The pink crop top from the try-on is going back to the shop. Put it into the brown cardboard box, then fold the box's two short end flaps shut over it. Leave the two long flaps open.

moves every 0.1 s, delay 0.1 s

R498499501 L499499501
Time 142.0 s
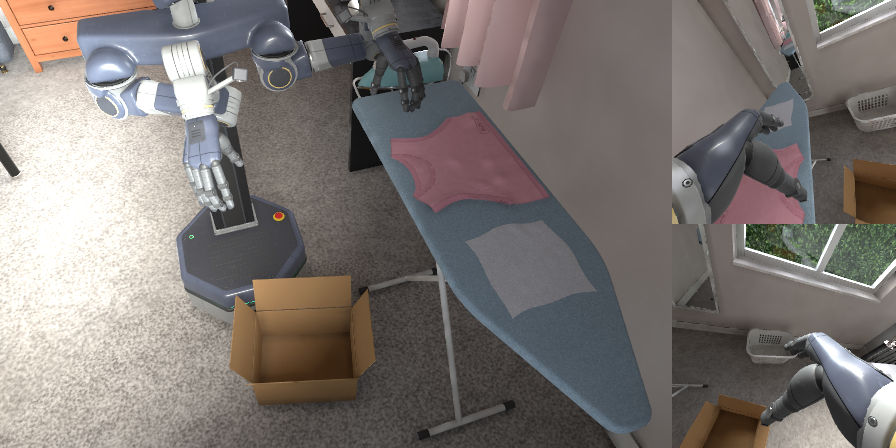C550 R443668421533595497493499400096t515488623i521606624m504606625r487607622l472604602e422679498 L526668489494596473438517577096t515512623i521394624m504394625r487393622l472396602e523680575

hold
L498496500499501498500
L499492498498504495500e502503494
L499487496496506491500e504507488
L500482495495507488500e505508484
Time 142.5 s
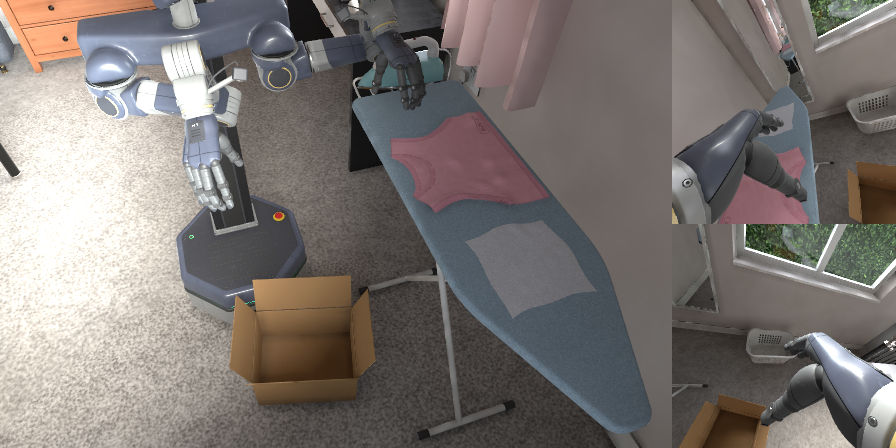C550 R443668421532595497493499400096t515488623i521606624m504606625r487607622l472604602e422679498 L526665488499596470444524579096t515512623i521394624m504394625r487393622l472396602e524682573

L502477495493509485500e505511483
R499500501 L503473496492510482500e505512478
L505470497491509480500e505513473
L507468499490508479500e505514470
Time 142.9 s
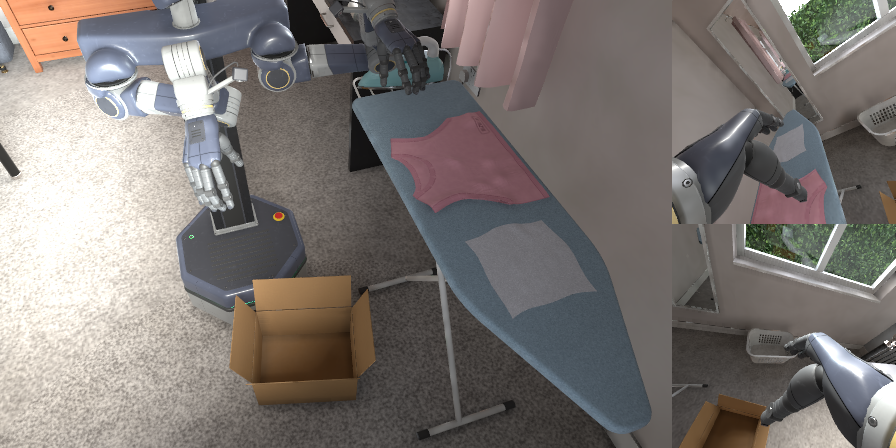C550 R443668421532595497493499400096t515488623i521606624m504606625r487607622l472604602e422679498 L529653485519589459464546582096t515512623i521394624m504394625r487393622l472396602e526686563

L511467502489507477500e502516467
L516468506489505476500e500517464
L520471509489502476500e498519462
L525477513490499477500e495519459
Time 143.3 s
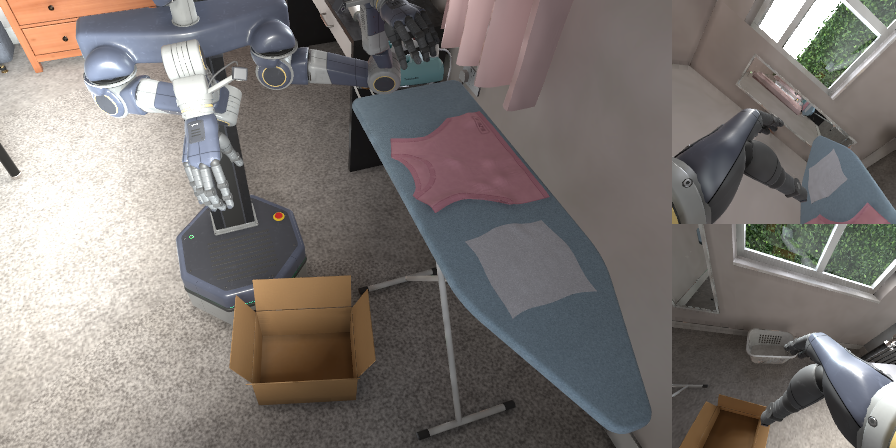C550 R443668421533595497493499400096t515488623i521606624m504606625r487607622l472604602e423679498 L537639486544570443490567574096t515512623i521394624m504394625r487393622l472396602e526694548

L532483515492496479500e492519458
L537492517494493482500e489519459
L541504519497491484500e486520460
L544517519500489487500e482520460
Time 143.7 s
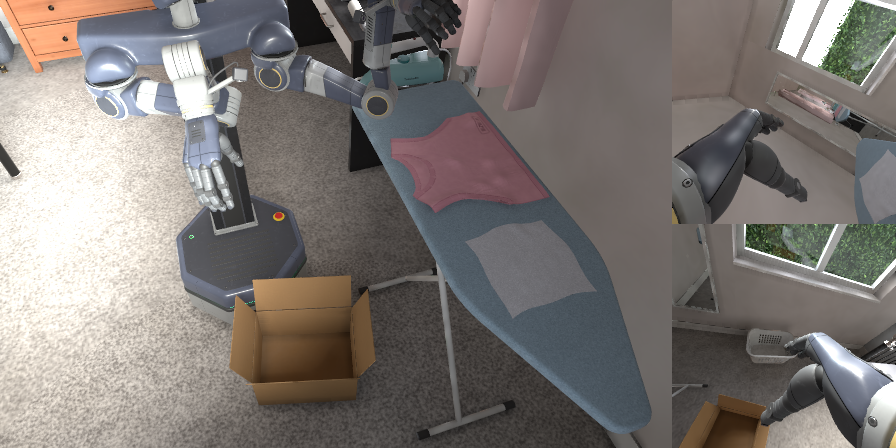C550 R443668421532595497493499400096t515488623i521606624m504606625r487607622l472604602e422679498 L554635494565549442504574567096t515512623i521394624m504394625r487393622l472396602e522702530

L545530516503488490500e479520461
L544543513507488493500e476518462
L540555511511488496500e474517465
L534563508515490498500e474517470
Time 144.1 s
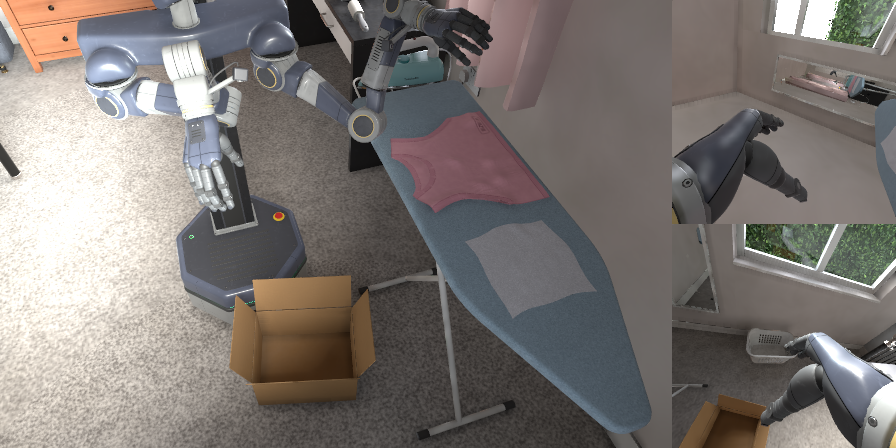C550 R443668421532595497493499400096t515488623i521606624m504606625r487607622l472604602e422679498 L575653500579546459499567574096t515512623i521394624m504394625r487393622l472396602e512710513

L527569505517492500500e474517475
L520572503519495502500e473514476
L512573501520497503500e474512479
L505571500520499503500e474513482
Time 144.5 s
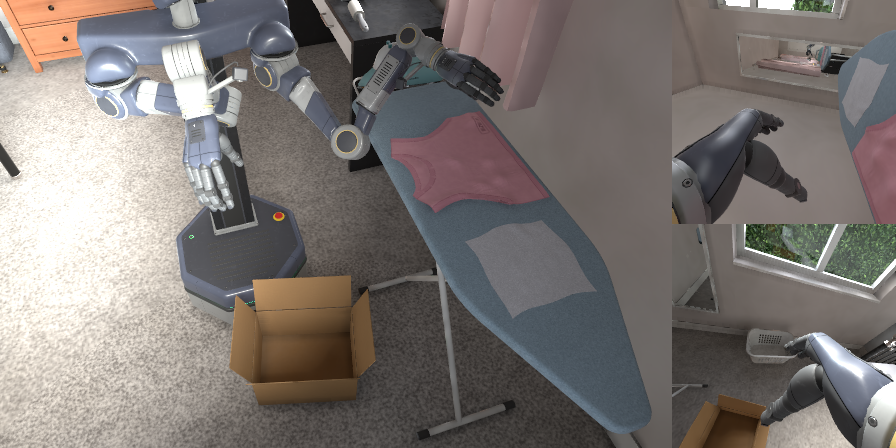C550 R443668421532595497493499400096t515488623i521606624m504606625r487607622l472604602e423679498 L585686502580556480492544589096t515512623i521394624m504394625r487393622l472396602e500716503

L500566500519501503500e477510485
L496559500518503504500e480507488
L493552500516504504500e483507491
L492542501513504503500e485506493
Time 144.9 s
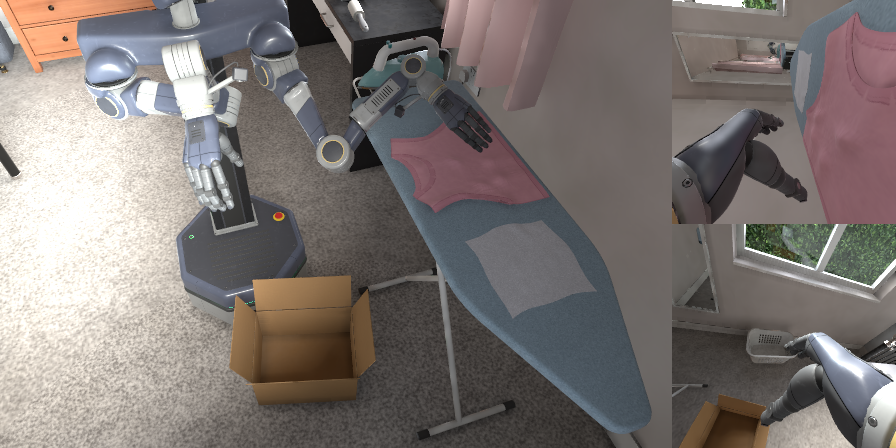C550 R443668421532595497493499400096t515488623i521606624m504606625r487607622l472604602e422679498 L584713502576564493494518598096t515512623i521394624m504394625r487393622l472396602e491720498

L492533501510503503500e488505495
L493522501507502502500e491503496
L495512501504501501500e496501498
L497504501
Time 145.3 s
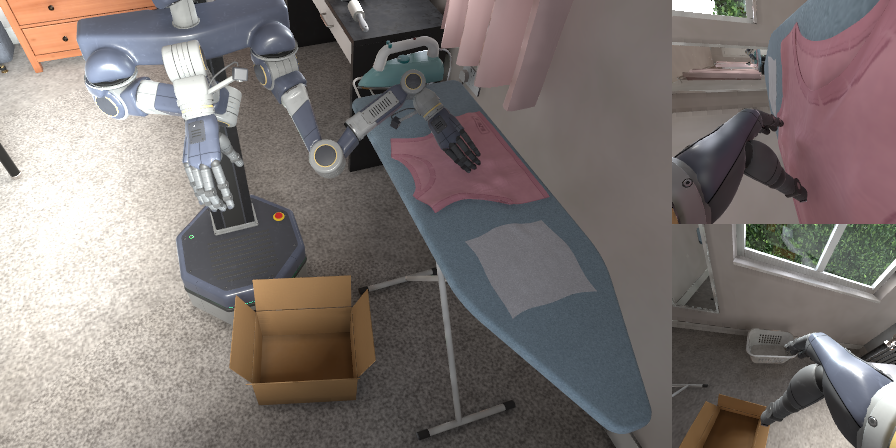C550 R443668421532595497493499400096t515488623i521606624m504606625r487607622l472604602e423679498 L581725503574567498497507600096t515512623i521394624m504394625r487393622l472396602e487722496

hold
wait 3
L499498501
L498497501
hold
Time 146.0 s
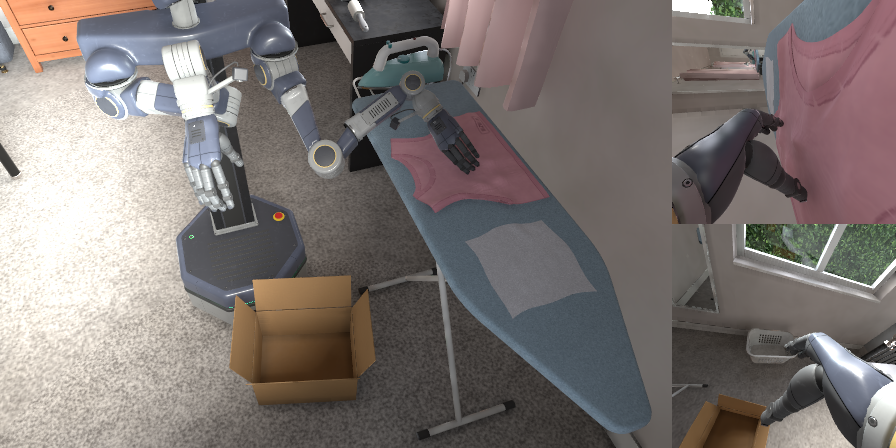C550 R443668421532595497493499400096t515488623i521606624m504606625r487607622l472604602e422679498 L581725503574567498496507600096t515512623i521394624m504394625r487393622l472396602e487722496

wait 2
L499500500
L499502501
L499504501
L499505501
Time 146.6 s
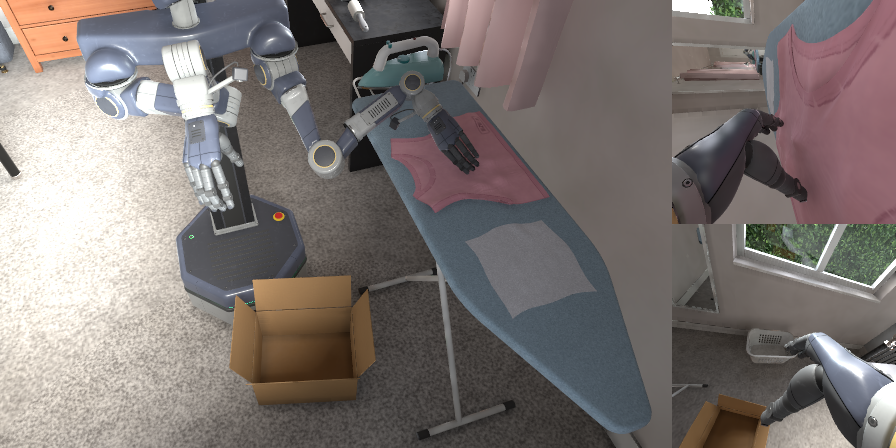C550 R443668421532595497493499400096t515488623i521606624m504606625r487607622l472604602e422679498 L581726503574567498496507600096t515512623i521394624m504394625r487393622l472396602e487723496

L499505500
L499504500
L498505501
L499499501
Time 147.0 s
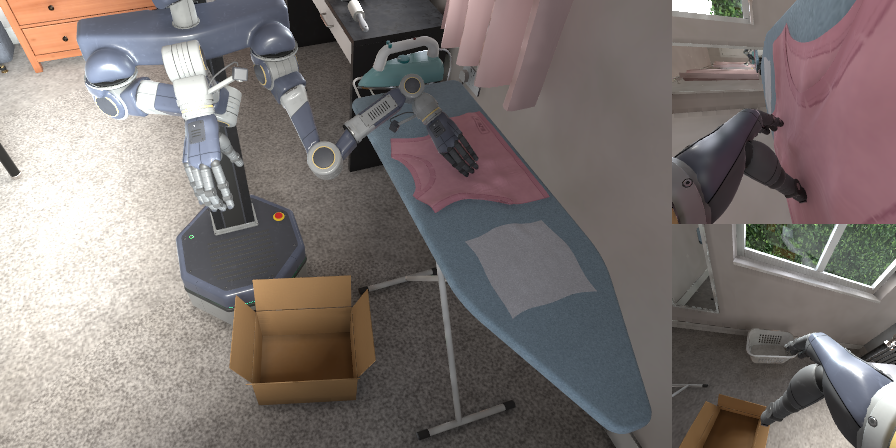C550 R443668421533595497493499400096t515488623i521606624m504606625r487607622l472604602e422679498 L581728503574567498496507600096t513513623i521394624m504394625r487393622l472396602e486724496

hold
Lt504499500
hold
hold
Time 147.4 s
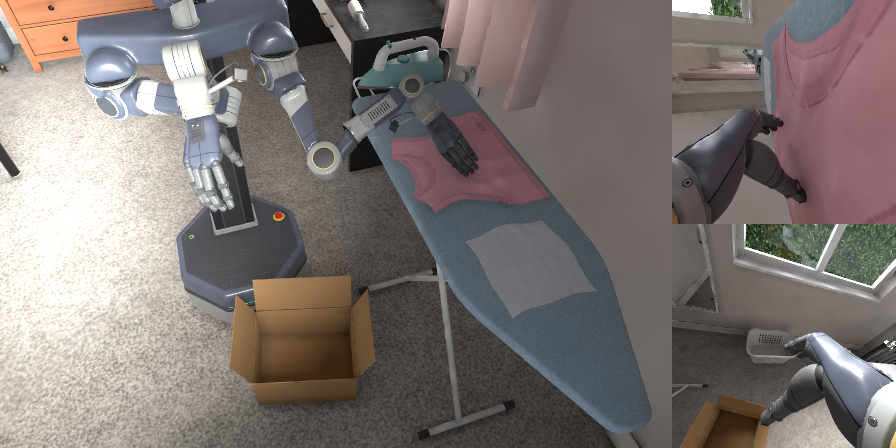C550 R443668421532595497493499400096t515488623i521606624m504606625r487607622l472604602e422679498 L581727503574567498496506600096t514513623i521394624m504394625r487393622l472396602e486724497

Lt503499501
hold
hold
L499501501
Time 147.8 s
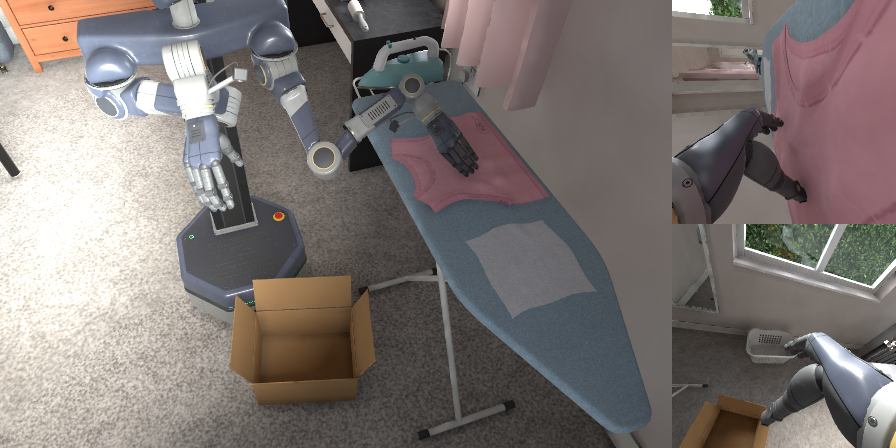C550 R443668421532595497493499400096t515488623i521606624m504606625r487607622l472604602e422679498 L581727503574567498496506600096t514512623i521394624m504394625r487393622l472396602e486724497

L499503501
L499504501t503499500
L500504501t502494502i500505501m500506500r500506500l500504502
L500504501t502488502i500512501m500512500r500512500l500509505
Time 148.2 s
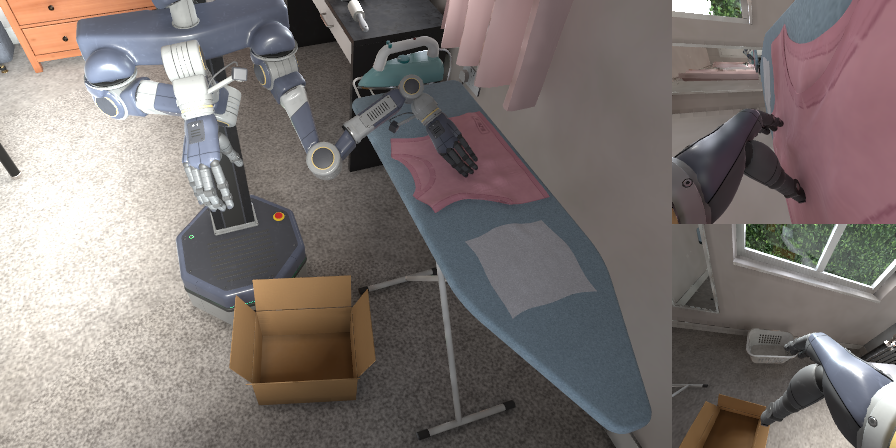C550 R443668421533594497493499400096t515488623i521606624m504606625r487607622l472604602e422679498 L581728503575567499496506600096t512512623i521395624m504395625r487395622l472397603e486725497

Lt503483502i500513501m500512500r500512500
Li501514501m500512500r500512500l501506503
L500504500500501501500t504487501i501514501m500512500r500512500l501509503
Lt504487501i501503501m500512500r500512500l501510502
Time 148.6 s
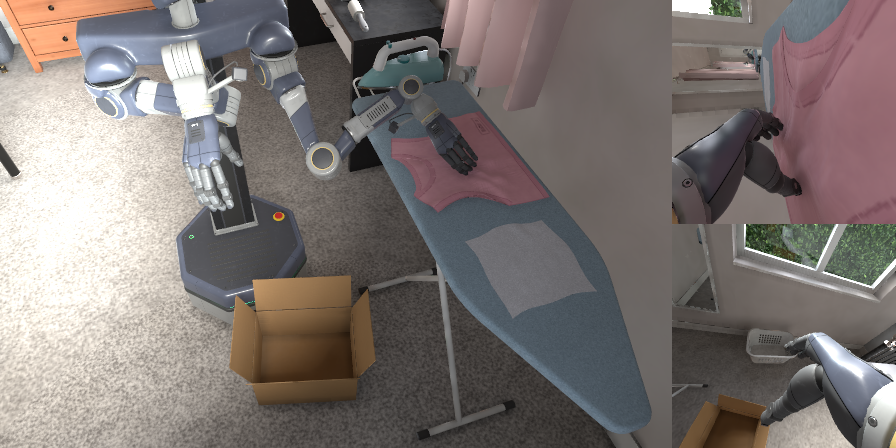C550 R443668421533595497493499400096t515488623i521606624m504606625r487607622l472604602e422679498 L581728503575567498497507600077t510500624i519405625m504412625r488411622l473407608e486725497

Lt505487501m500512500r500512500l500510501
Lt505488500m500512500r500512500l500513500
Lt505489500i502501500m500512500r500512500l500512500
Lt505489500i502501500m500512500r500512500l500512500
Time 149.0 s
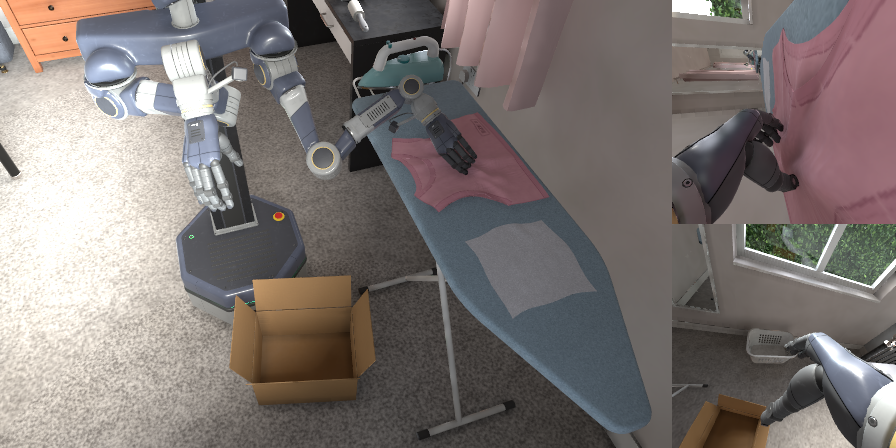C550 R443668421533595497493499400096t515488623i521606624m504606625r487607622l472604602e422679498 L581728503574567498497507600062t510492624i519404625m504425625r488425622l473421609e486725497

Lt504489501m500505500r500505500l500505500
Lt505488501m500505500r500505500l500505500
Lt505489500l500504500
Lt505487500r500502500
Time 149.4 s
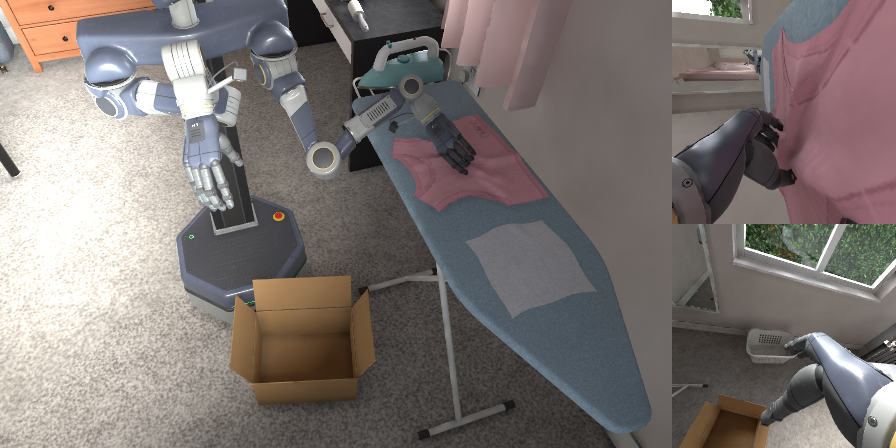C550 R443668421533595497493499400096t515488623i521606624m504606625r487607622l472604602e422679498 L581728503574567498497507600050t510484625i519404625m504434626r488434622l473430609e486725497

Lt505490498i502508501m500503499r500492500l500494500
Lt506479495i501516501m500506498r500493500l500494500
Lt507470490i501523500m500510496r500496500l500496500
Lt506473491i501522500
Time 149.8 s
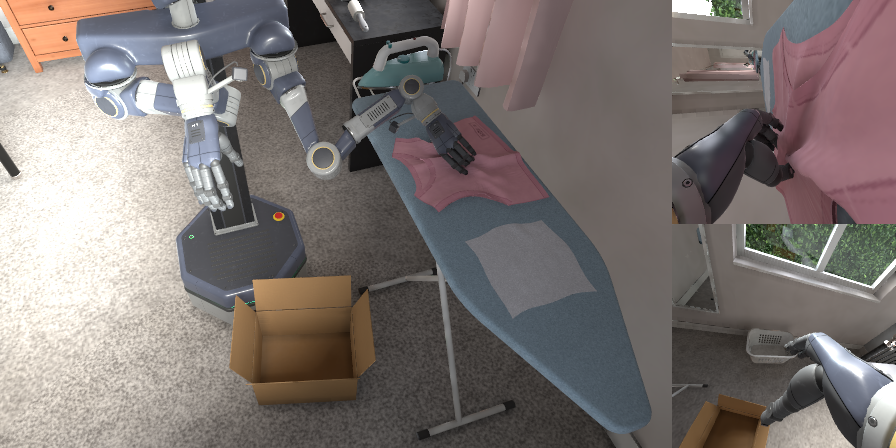C550 R443668421533595497493499400096t515488623i521606624m504606625r487607622l472604602e422679498 L581728503574567497497507600031t513470622i519409625m504439624r488429622l473427609e486725497

Li502519499m500508498r500503500l500503500
L500504504t502490497i502516499m500508499r500505500l500505500
L500504504i502515498r500505500l500505500
R499499501 Lt501490496i502515498m501510498r500505500l500505500
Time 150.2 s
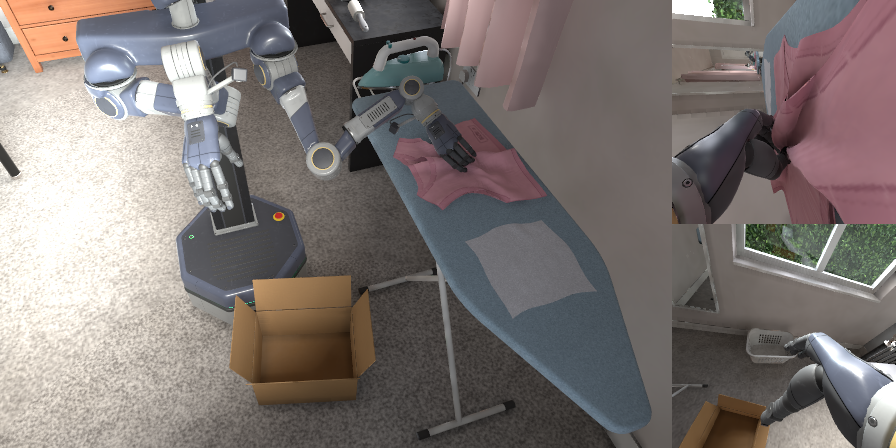C550 R443668421533595497493499400096t515488623i521606624m504606625r487607622l472604602e423679498 L581728502575567497498508600006t517454618i518421625m503444624r488433622l472431609e486725497

Lt501489495i502515498m501511497r500505500l500505500
Lt501488495r500504500l500504500
Lt501487494i502513498m501512496r500504500l500504500
L500505504t501486494i502513498
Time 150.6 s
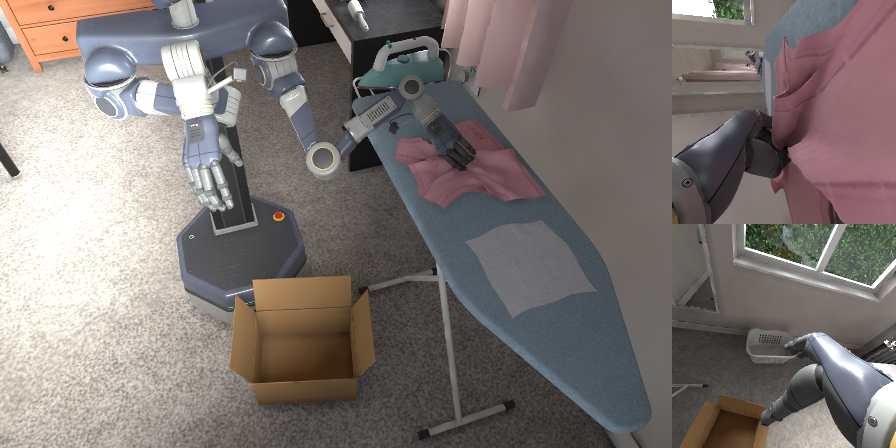C550 R443668421533594497493499400096t515488623i521606624m504606625r487607622l472604602e422679498 L581728502575566497497508600002t517453619i519426625m503446626r488439622l472437609e486724497

Lm502512495r500503500l500503500
Lt501485493i501514497m502513495
R499500501t500507501i500493501m500492500r500493500l500495503 L500505504r500502500l500502500
R499501501t500512501i500488501m500488500r500488500l500491505 L500504504t500485492m501514494r500502500
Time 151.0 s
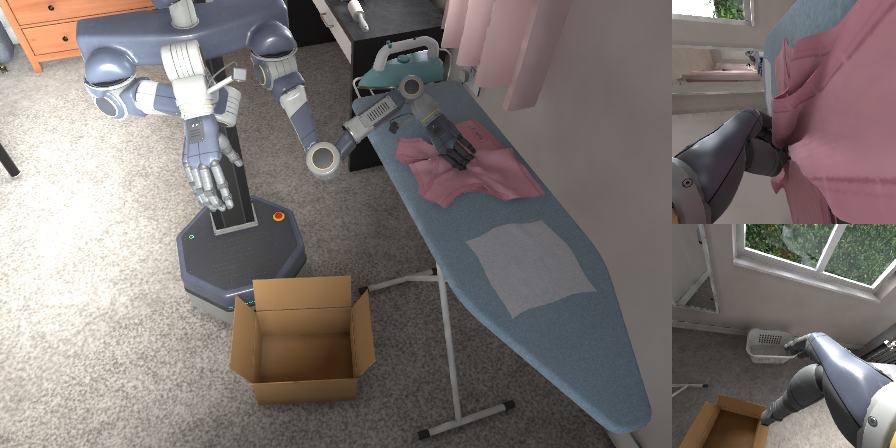C550 R443668421533594497493499400096t515488623i521605624m504606625r487606622l472604602e423679498 L581728502575566497498508600001t518453620i520428625m504446627r488441622l472440609e486724497

R499502501499500500500t500512501i500486501m500488500r500488500l500491504 L500502504t500484492i501513497l500502500
R498503501499499500500t500512500i500489500m500488500r500488500l501490504 L500500503m501514493
R496504502498499500500t500512500i500489500m500488500r500488500l501492503 L500496503r500501500
R493507502498499499500t500512500i500489500m500488500r500488500l500486502 L499491503m500515493
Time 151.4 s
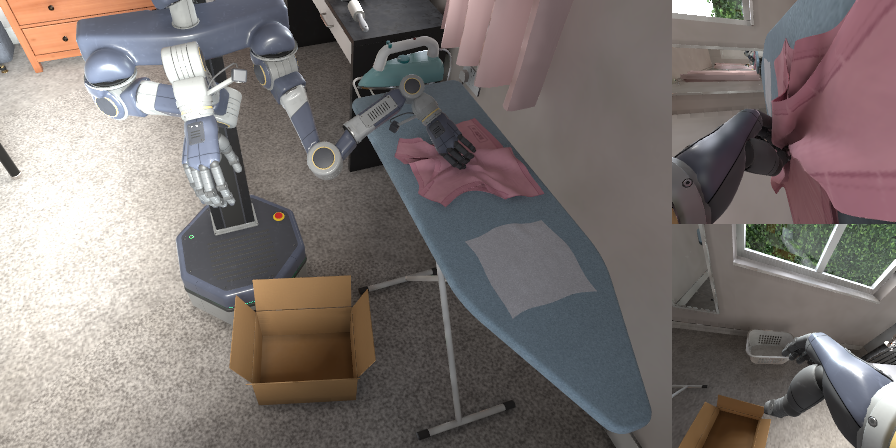C550 R442669421533594496494498400070t515504624i521588626m504590625r488590622l472592608e423682499 L581727503574567497497507600000t519452620i521431624m506447627r488443622l472442609e487724497

R490511502497498499500t500512500i500489500m500488500r500488500l500486501 L498483502t499483491
R487517502495496499500t500511500i500488500m500488500r500488500 L498473500r500501500
R483523503493495499500t500510500i500488500m500488500r500488500l500491499 L496465497l500501500e508480494
R480528504492495498500t500509500i500487500m500488500r500488500l500490500 L492460493i499510497e504478491
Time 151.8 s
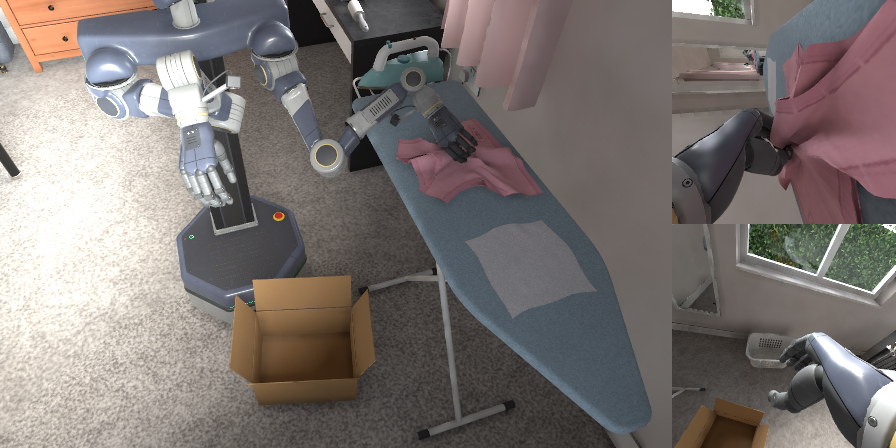C550 R439675421534594491498492400041t515518624i521574626m504574625r488575622l472577610e424691502 L581719503574567498497506600000t520453620i521432624m507448627r488444622l472442609e490718496

R478531504491494498500t500510500i500494500m500495500r500495500l500490500 L488456487e501477490
R476533504490494498500t500503500i500495500m500495500r500495500l500495500 L484454482t499482491e497477489
R475535504490494498500t500504500l500498500 L479455478e493478488
R476535504490493499500t500502499i500497499m500498499 L475457476499501500500e489479487
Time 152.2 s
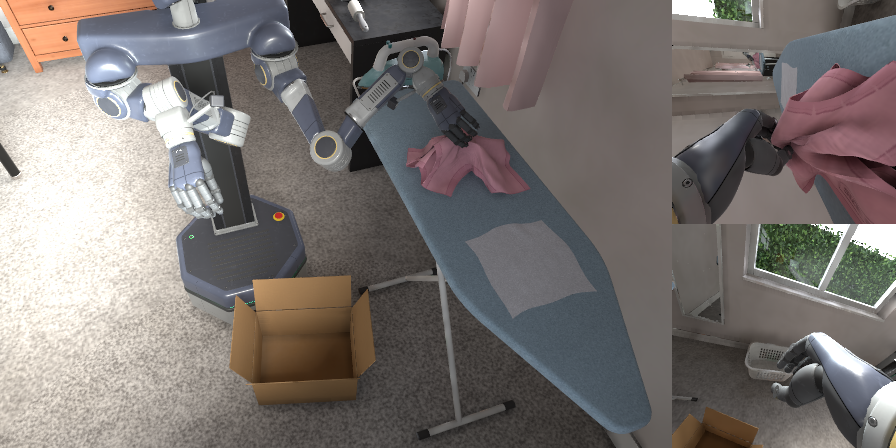C550 R428692423539590480508475403022t515527625i521564626m504565626r488565622l472566609e423708507 L574698495574567498497506600000t521452620i521432624m507449627r488445622l472443609e489708491

R476535504490494499500t501510498i500495498m500497499 L472462474r500501500e487482488
R476534504490494498500t500502500i500501500m500499500 L467469472498501501500l501501500e481486487
R477533504490494498500 L462476471498502502500m498512494e476492487
R477532503491494498500i500503501 L459482470498503502500e471495487
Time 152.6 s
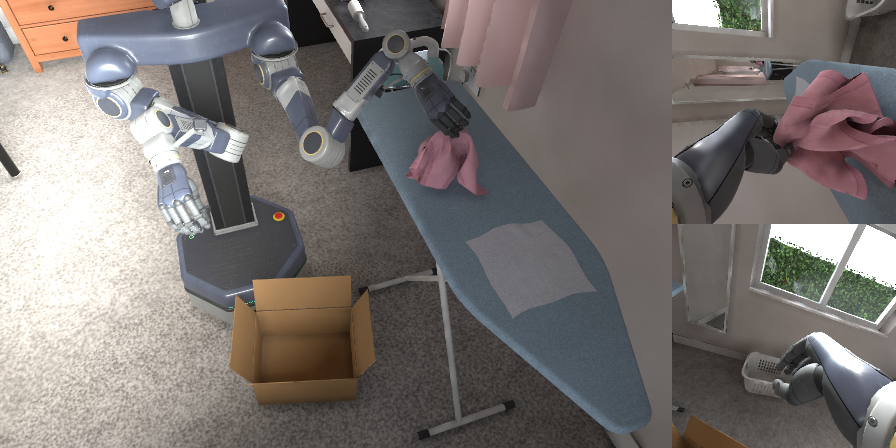C550 R419705423543586471515462409015t516532624i521562625m504563625r488564622l472566609e416725512 L562685484573568495498508600000t522450620i520433624m507451626r488445622l472443609e480702485

R478530503491494498500 L458487470497503502500
R480529503492494498500 L457490470497503502500i500511498
R482527504492495498500 L456492471497503502500
R482526504492495499500e473528514 L456493471497503502500t497484492i500511497e465504494
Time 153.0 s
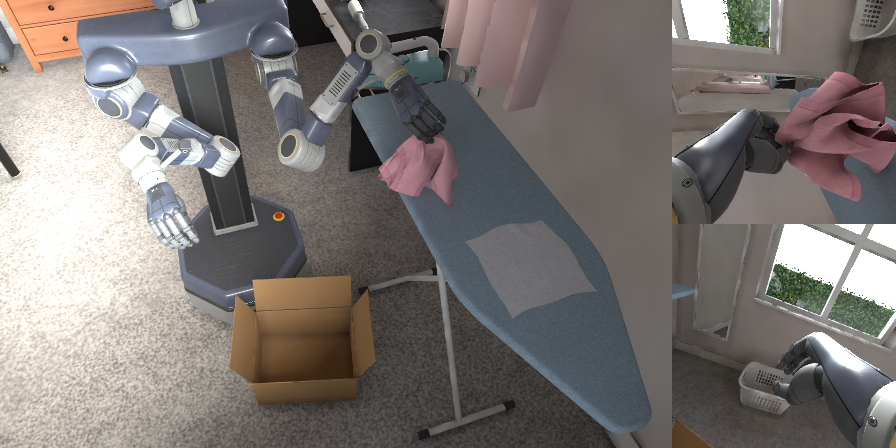C550 R410718424548580464522450416018t515530624i521563625m504563625r488564622l472566609e405741516 L544680470571570490503512599000t522450619i520433624m506453625r488445622l473444609e467703481

R482526503492495499500 L455495472497503503500r500501500l500501500e464504496
R483526503493495498500 L454497473496504503500e464507498
R483525503493495498500 L454503475495506504500t497484491i500512496e466510501
R484524503493495498500 L454510479493508506500r500501500e466514504
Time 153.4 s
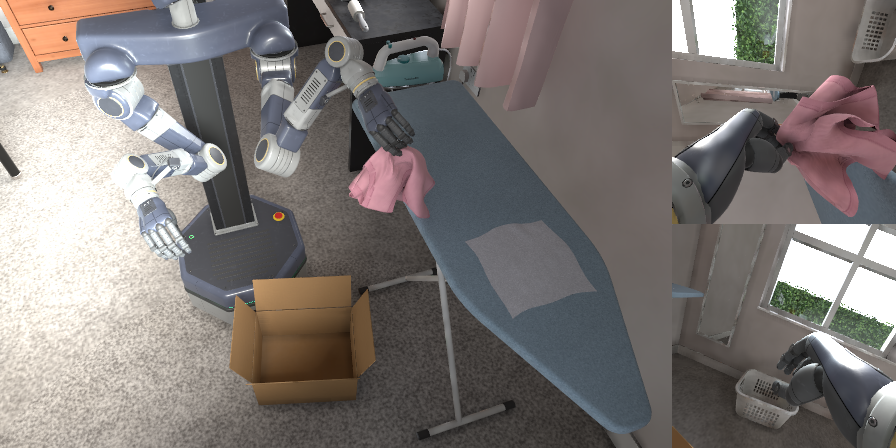C550 R403730425552575459526440425018t515530624i521563626m504563625r488564622l472566609e391752523 L524679457567572482507518598000t522449620i520432625m506454625r488446622l473445609e451705480

R485522503493496498500 L455517485492509507500e464519507
R486521503494496499500 L457524490491510508500e465524511
R487519502495496499500e483507509 L458528493490510508500e465527516
R488517502495497499500e489504506 L459531494489511508500e465530521
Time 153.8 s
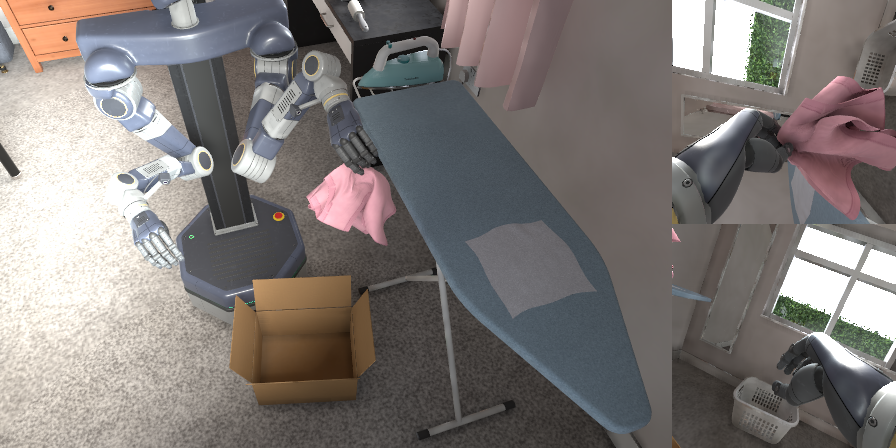C550 R397739426556569455530432433018t515530624i521563626m504563625r488564622l472566609e382756529 L504688450555575464518532593000t522449620i520432625m506454625r488447622l473445609e435715485

R489516502495497499500 L459532495489511509500e467531525
R491514502496497499500 L460532496490511509500e469532530
R492511502497498499500 L462531496490511508500e471531534
R494509502498499500500 L466528496491510507500e476528535
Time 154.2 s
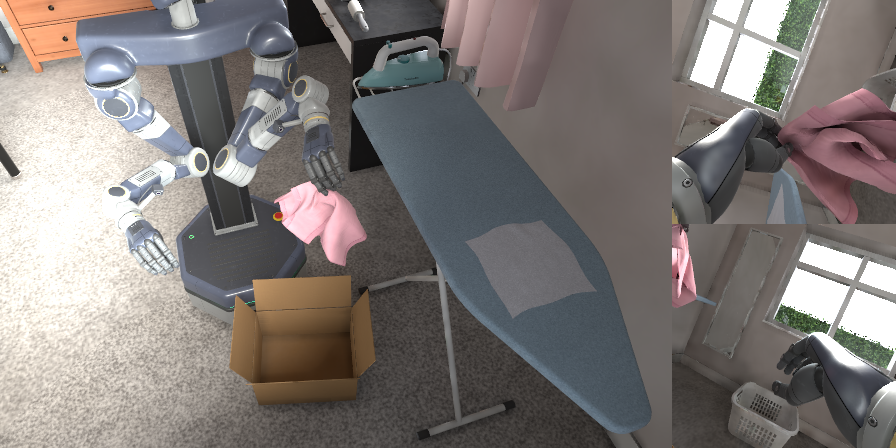C550 R392746426559565453531427439018t515530624i521563626m504563625r488564622l472566609e381757530 L485702446538573444528549583000t522449620i520432625m506454625r488447622l473445609e421729498

R496506502498499500500 L472522497493508506500
R498503501 L479516499495506505500
R499502501 L486511500496504504500
L494505500
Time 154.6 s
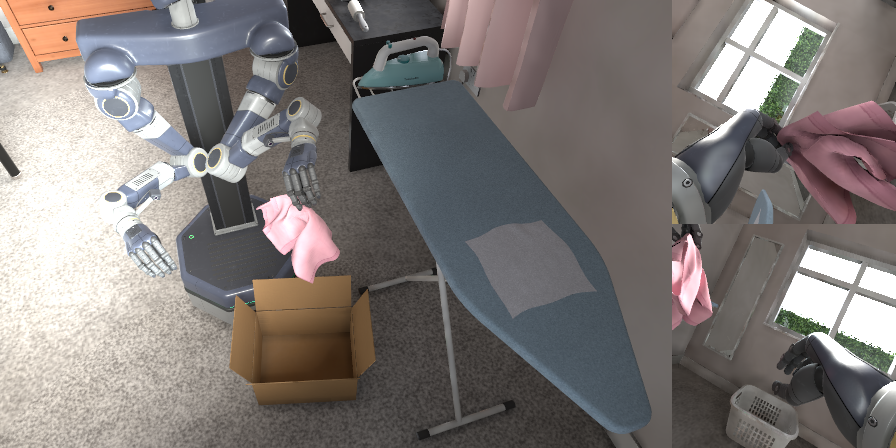C550 R390748426560564452532426441018t515530624i521563626m504563625r488564622l472566609e381757530 L474711445525570433532559574000t522449620i520432625m506454625r488447622l473445609e415738510

hold
hold
hold
hold
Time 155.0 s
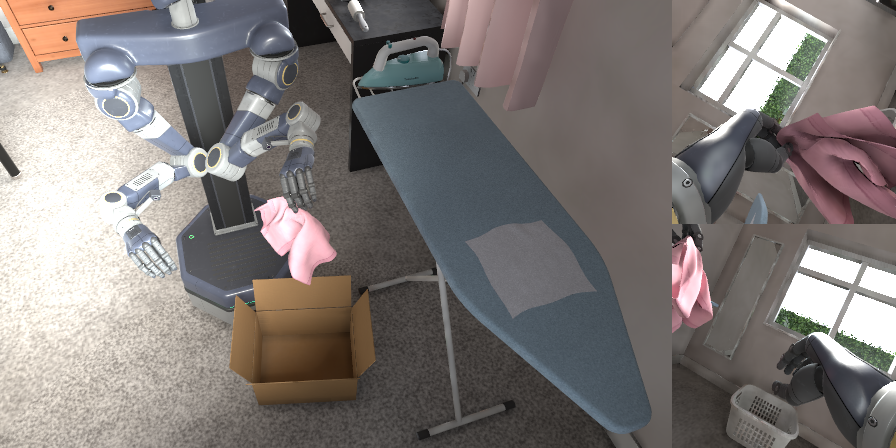C550 R390748426560564452532426441018t515530624i521563626m504563625r488564622l472566609e381757530 L473712444524569432532560573000t522449620i520432625m506454625r488447622l473445609e415738510

R500499501 L500500501
R500498502
hold
hold
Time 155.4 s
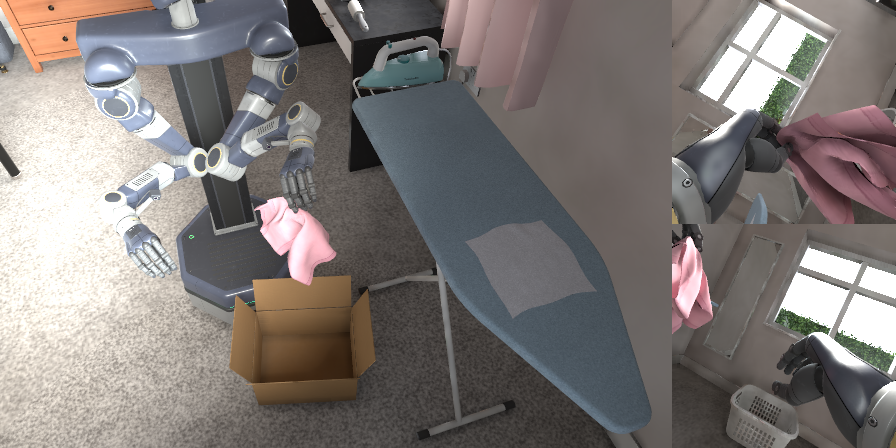C550 R390748427560564452532426441018t515530624i521563626m504563625r488564622l472566609e381757530 L473712444524569432532560573000t522449620i520432625m506454625r488447622l473445609e415738510

hold
hold
hold
L500500501
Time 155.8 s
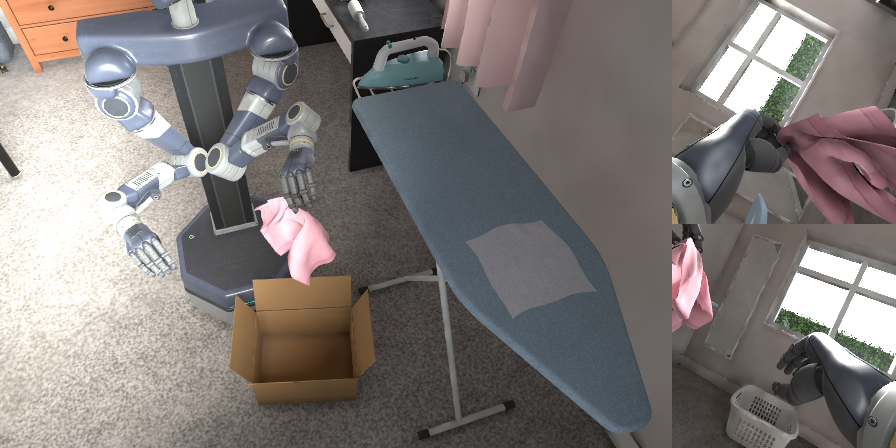C550 R390748427560564452532426441018t515530624i521563626m504563625r488564622l472566609e381757530 L473712444524569432532560573000t522449620i520432625m506454625r488447622l473445609e415738510

R500501501 L500501501
R500503501e498504500 L500503501e499503500
R500507501e497509500 L500506501e499506499
R500510501e498512499 L500510501e500510499
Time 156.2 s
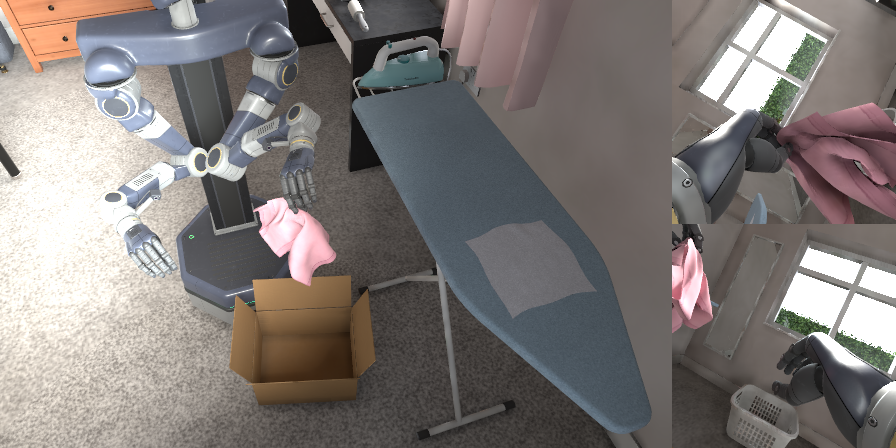C550 R391749427560564452532426441018t515530624i521563626m504563625r488564622l472566609e381759531 L473713444524569432532560573000t522449620i520432625m506454625r488447622l473445609e415740510

R500513501e499515499 L500513501e500514500
R500516501e499518499 L500516501e500517500
R500519501e499520499 L500519501e500520500
R500522501e500521499 L500522501e500522502
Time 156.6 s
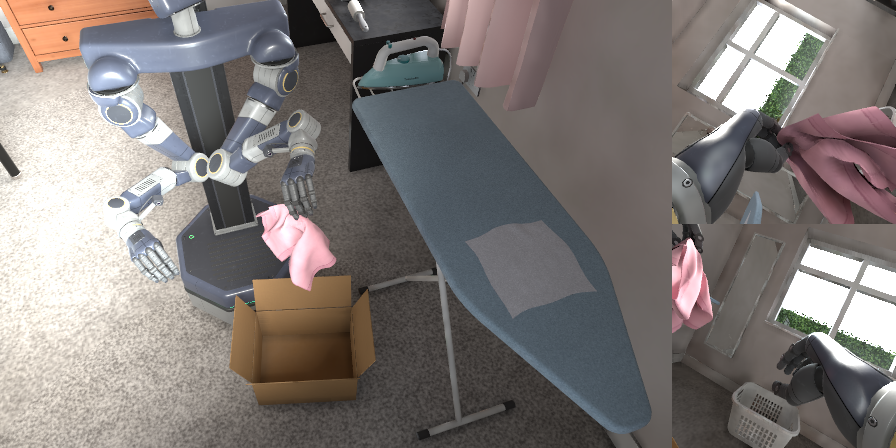C550 R391756427560564452532426441018t515530624i521563626m504563625r488564622l472566609e381766531 L473720444524569432532560573000t522449620i520432625m506454625r488447622l473445609e415747511

R500525501e501520500 L500525501e500524504
R500525501e501520500 L500525501e500524504
R500521501e500521499 L500521501e500522501
R500520501e500521499 L499520501e500521500
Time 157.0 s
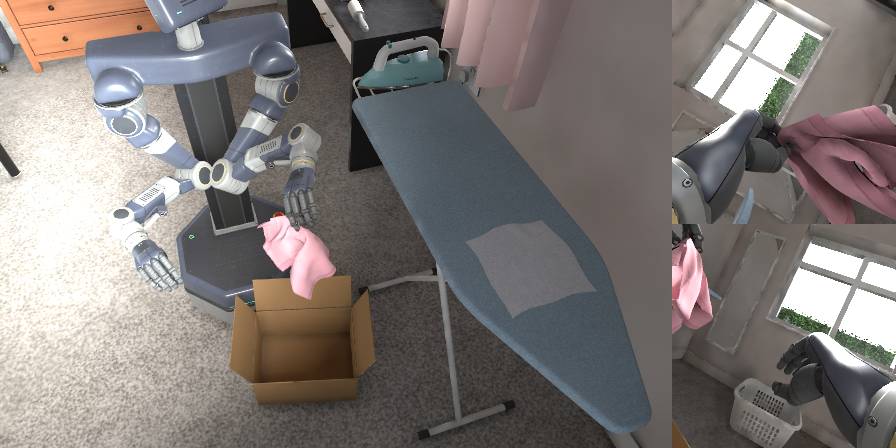C550 R390767427560564452532426441018t515530624i521563626m504563625r488564622l472566609e381775531 L473731444524569432532560573000t522449620i520432625m506454625r488447622l473445609e415758512

R500520501e499521499 L500520501e500520499
R500520501e499521499 L500520501e500520499
R500520501e499521499 L500520501e501521499
R500520501e499521499 L500520501e501521500
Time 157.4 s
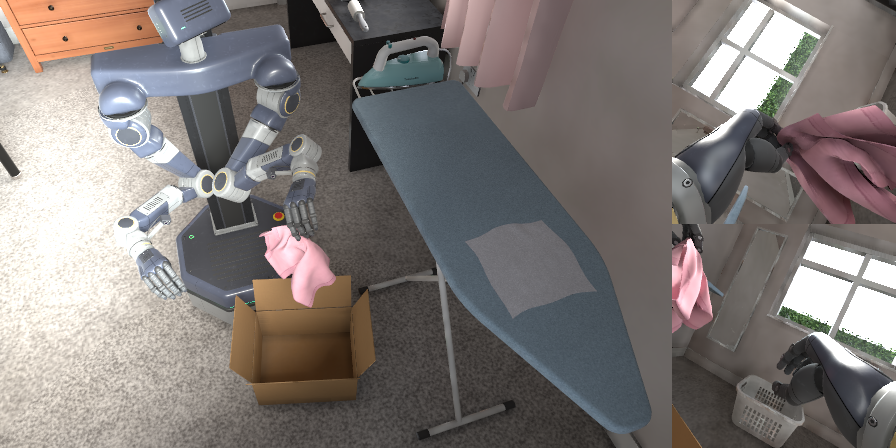C550 R390776427560564452532426441018t515530624i521563626m504563625r488564622l472566609e381784531 L473740444524569432532560573000t522449620i520432625m506454625r488447622l473445609e415767512

R500519501e499521499 L500519501e500520499
R500520501e499521499 L500520501e500520500
R500520501e499521499 L500519501e500520499
R500521501e499521499 L500520501e500521500
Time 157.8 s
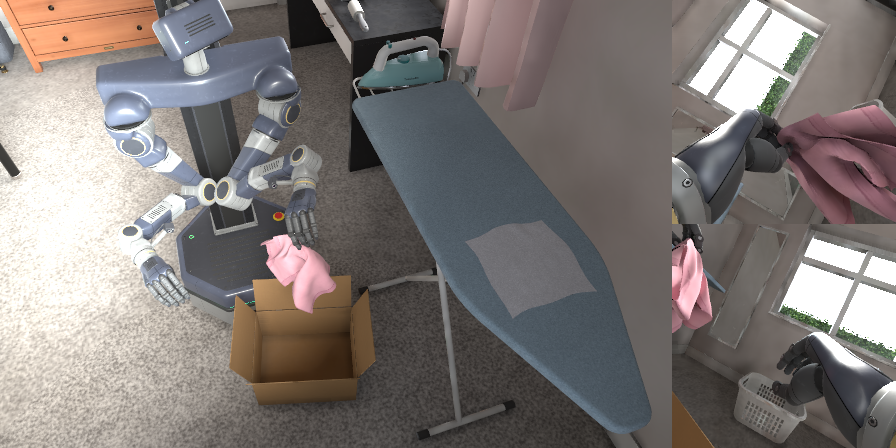C550 R390785427560564452532426441018t515530624i521563626m504563625r488564622l472566609e381793531 L473749444524569432532560573000t522449620i520432625m506454625r488447622l473445609e415776512

R500520501e499521499 L500520501e500521500
R500521501e500521499 L500521501e500521501
R500520500e499521499 L500520501e500521500
R500519500e499521499 L499519501e500520499
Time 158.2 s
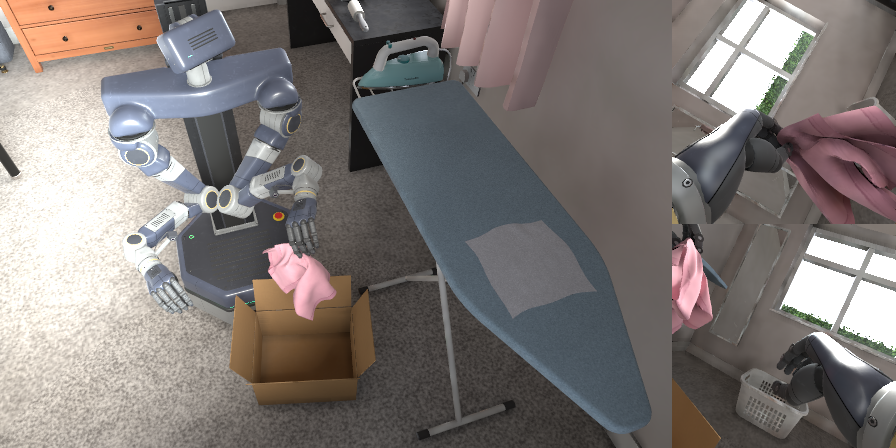C550 R390795427560564452532426441018t515530624i521563626m504563625r488564622l472566609e381803531 L473759444524569432532560573000t522449620i520432625m506454625r488447622l473445609e415785512

R500520501e499521499 L499520501e500521500
R500520501e499521499 L500520501e500521499
R500521501e500521499 L500521501e500521500
R500521501e500521499 L500521500e500521500
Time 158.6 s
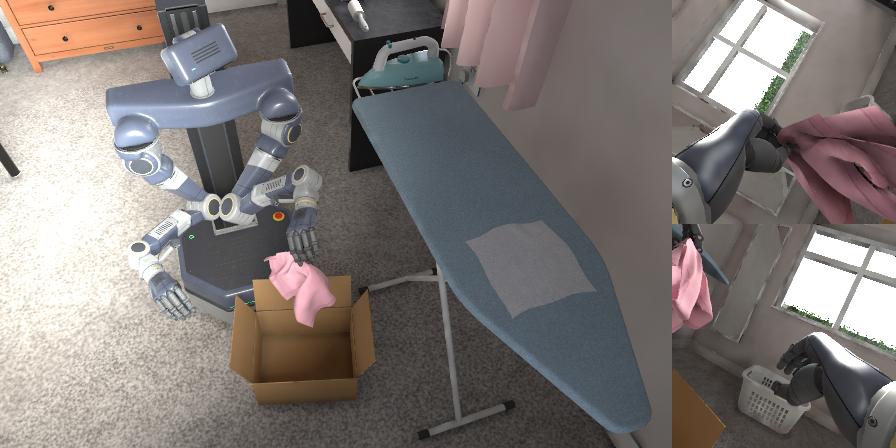C550 R391804427560564452532426441018t515530624i521563626m504563625r488564622l472566609e381812531 L473768444524569432532560573000t522449620i520432625m506454625r488447622l473445609e415795512

R500520501e499521499 L500520501e501521499
R500520501e499521499 L500519501e501521499
R500521501e499521499 L500520501e500521500
R500521500e499521499 L500521501e500521500
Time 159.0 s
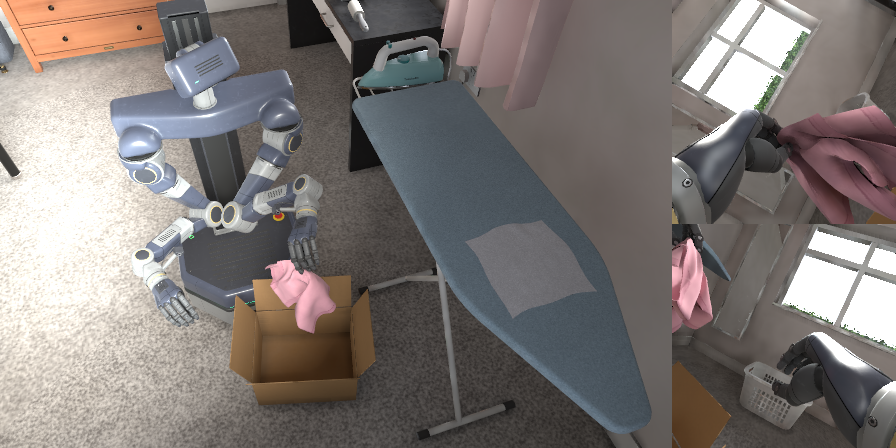C550 R390813427560564452532426441018t515530624i521563626m504563625r488564622l472566609e381821531 L473777444524569432532560573000t522449620i520432625m506454625r488447622l473445609e415804512

R500520500e499521499 L500520501e500520500
R500519501e499521499 L500519500e500520499
R500520501e499521499 L500520500e500520499
R500520501e499521499 L500520501e500521500
